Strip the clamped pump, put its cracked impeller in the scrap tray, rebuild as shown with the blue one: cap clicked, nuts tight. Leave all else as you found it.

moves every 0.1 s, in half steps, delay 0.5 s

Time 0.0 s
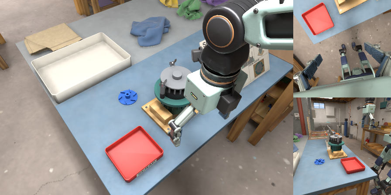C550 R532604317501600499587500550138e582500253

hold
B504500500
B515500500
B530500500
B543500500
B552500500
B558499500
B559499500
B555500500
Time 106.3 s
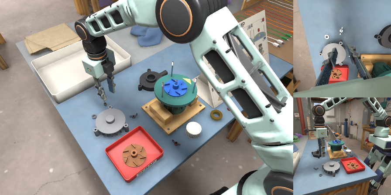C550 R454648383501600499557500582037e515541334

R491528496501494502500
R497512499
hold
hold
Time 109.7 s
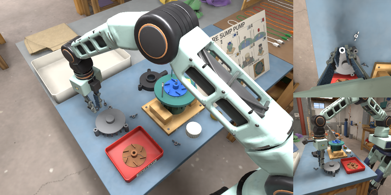C550 R450654379499600501559500581019e513541332

R597452510498522496500
R597456512499520498500
R602458512499520498500
R602460512497520499500
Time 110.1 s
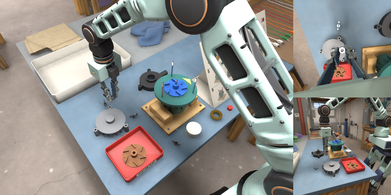C550 R467642381499600501570500572019e523529330

R599466511497520499500
R599468511499520498500
R601472510499522498500
R592478510499522498500
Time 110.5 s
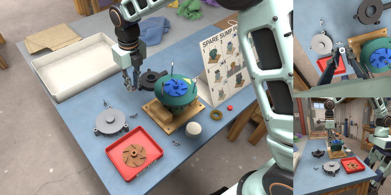C550 R488631383500600501580500559019e536518325

R576490509499520498500
R556502506499518498500
R531514505502514499500
R512522501500510500500
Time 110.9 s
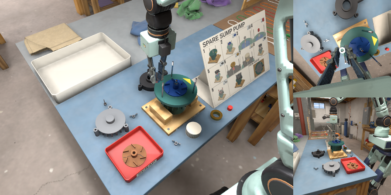C550 R513623386499600500590501544019e549509318

R503516501
hold
hold
hold
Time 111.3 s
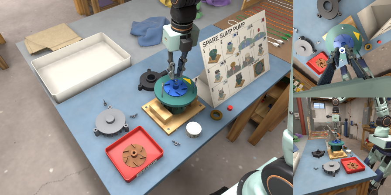C550 R526622387500600500595500532019e553507317

hold
R500502500
R499504498
R499508498
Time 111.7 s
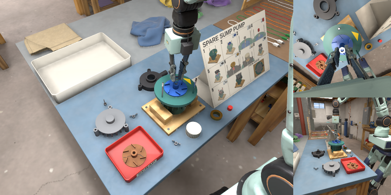C550 R527625387500600500596500529019e553508318

R500510500
R500510500
R500510500
R500510500
R500510500
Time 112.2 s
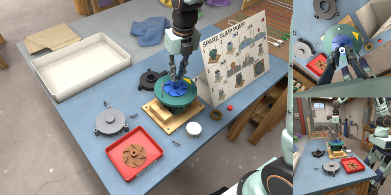C550 R526626387500600500596500529019e553508318

R500510500
R500510500
R500510500
R500510500
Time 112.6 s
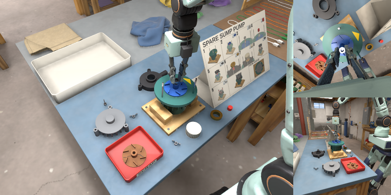C550 R526628387500600500596500529019e552508319

R500506500
R500502500
hold
hold
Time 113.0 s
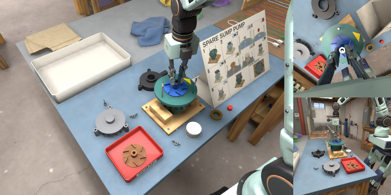C550 R527630387500600500596500529019e552509320

R500502500500500500513
hold
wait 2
R500488500
R500466500
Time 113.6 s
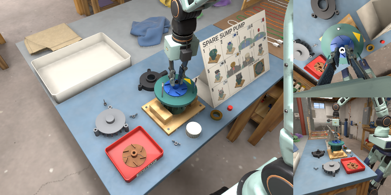C550 R527631387500600500596500529019e552509320

R511444499502496499500
R526428498500492500500
R550430497500490500504
R575444498499490498500
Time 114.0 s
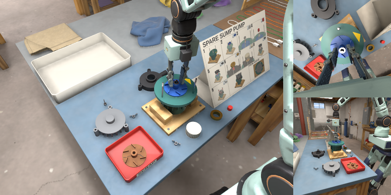C550 R527631387500600500596500529032e552509320

R592464497499490498500
R599486498500490500500
R604504498500490500500
R601522497499490498500
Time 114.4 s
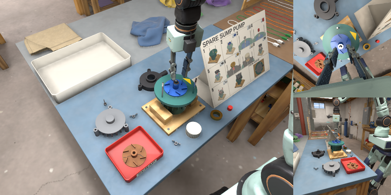C550 R529620387500600500595500532032e555506315

R596538499499490498500
R591552499499490498500
R581564498499490498500
R572576498499490498500
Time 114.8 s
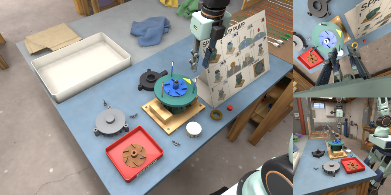C550 R551612387499600501591500540036e564502308

R560582499502490499500
R551590499502490499500
R539594498501490497500
R530600498501490497500
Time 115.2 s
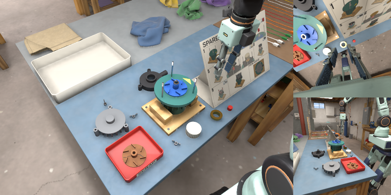C550 R572621386500600500588500548036e568504313

R519590502502490499500
R511582499500490500500
R504564500502490499500
R503546501502492499500
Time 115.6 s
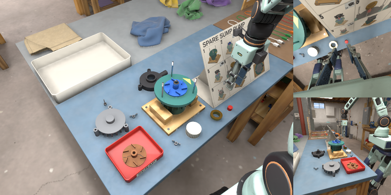C550 R584640386499600500584501554036e572510326

R500526500500494500500
R500510500
hold
hold
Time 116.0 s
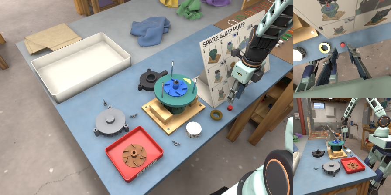C550 R588660386500600499579501561036e576518337

hold
R500514500
R500530500
R500532500
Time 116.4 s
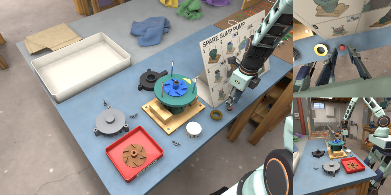C550 R588665386500600499577500564036e576520340

R500524500
R500512500
hold
hold
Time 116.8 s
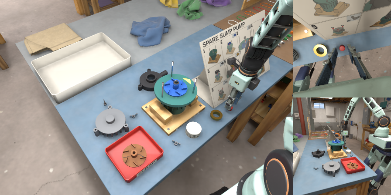C550 R588668386500600499577500564036e577522342

R500500500502500499463
hold
R500500500500500500500
hold
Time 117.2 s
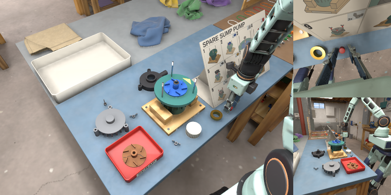C550 R589671386500600499577500564036e577524344

hold
hold
hold
hold
R500478500500502500500
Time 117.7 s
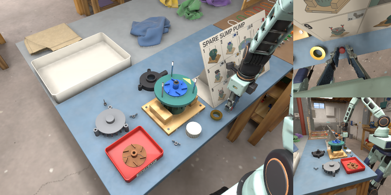C550 R589671386500600500577500564020e577524344

R497454499500504500500
R495430498500508500500
R491416500500510500500
R485406501498510501500
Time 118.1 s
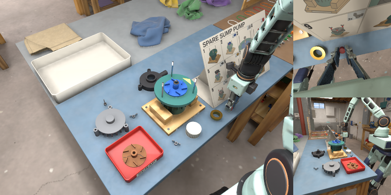C550 R589671386500600500577500564019e577524344

R475406499498510501500
R467406501498510501500
R458410501497510499500
R447414502497510499500
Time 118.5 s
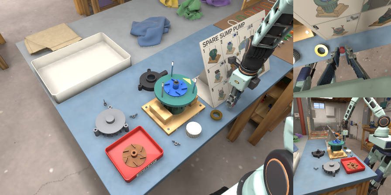C550 R588659386500600501580499560019e574516334

R438422502498510501500
R429428502500510500500
R421438503500510500500
R412450503498510501500
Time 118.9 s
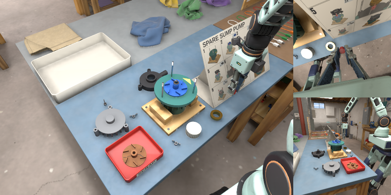C550 R583641386500600501584500555019e571509323

R408462503499510503500
R405474502499510503500
R401484502499512503500
R400502505500512500500
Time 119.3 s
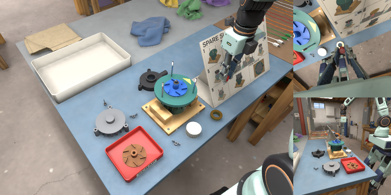C550 R570623386501600501588499548019e566504312

R406518504500510500500
R428534502501510502500
R450544503501510502500
R474542502501506502500
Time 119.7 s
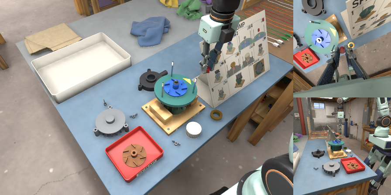C550 R550614387500600500591500541019e562503309

R491534500501504502500
R499518498
hold
hold
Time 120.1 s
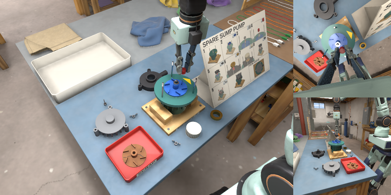C550 R529618387501600500595499532019e554506315

hold
R502502499
R501506502
R501508502
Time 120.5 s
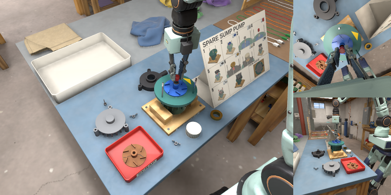C550 R526624387500600500596500529019e553508317

R500508500
R500510500
R500510500
R500510500
R500510500
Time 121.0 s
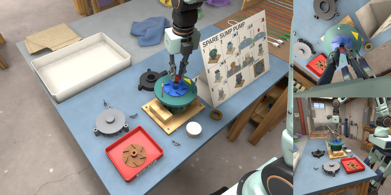C550 R527625387500600500596500529019e553508318

R500510500
R500510500
R500512500
R500516500
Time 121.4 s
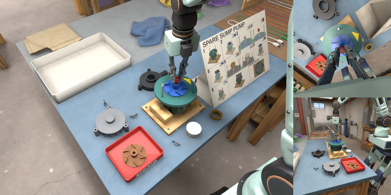C550 R527627387500600500596500529019e552508318

hold
hold
R500504500
R500494500
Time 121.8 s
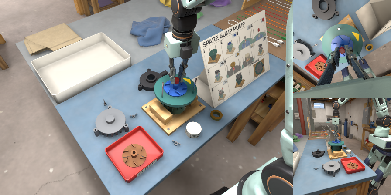C550 R527628387500600501596500529019e552509319

hold
hold
hold
R500500500
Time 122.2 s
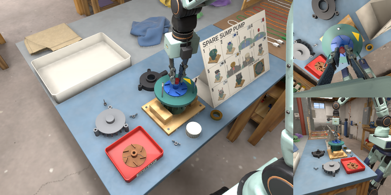C550 R527629387500600500596500529019e552509319

hold
hold
hold
R500500500500500500513
hold
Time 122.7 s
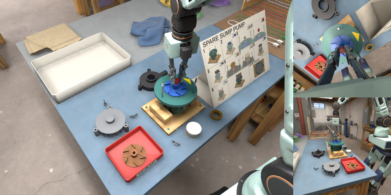C550 R527629387500600500596500529019e552509319

hold
hold
hold
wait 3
R500492500
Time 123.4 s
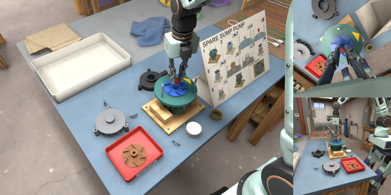C550 R527629387500600500596500529019e552509319

R500470500
R496452506
R487444520
R478446540500500500536
R466456562
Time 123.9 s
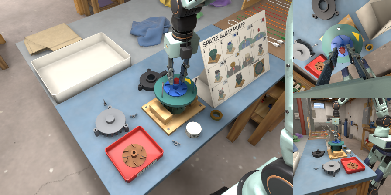C550 R527629387500600500596500529032e552509319

R457472575
R451490585
R451510585
R454534579
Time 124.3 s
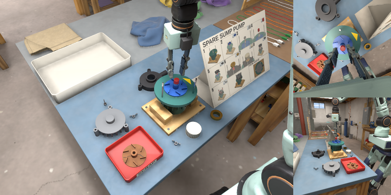C550 R525618391500600501596500529032e552508318

R461552571501500502500
R466568562
R472580552
R478588540
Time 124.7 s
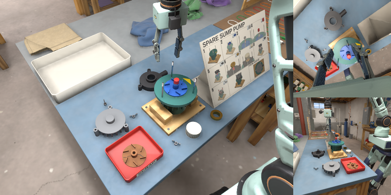C550 R515613407501600500596499529068e545518331

R484594530
R488598521
R492590515
R496578509
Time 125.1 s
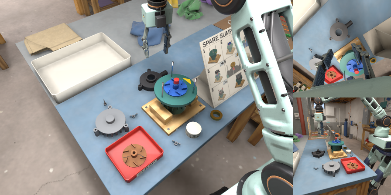C550 R507625422500600499596500529068e539533345

R497562504
R498546501
R500530500
R500514500
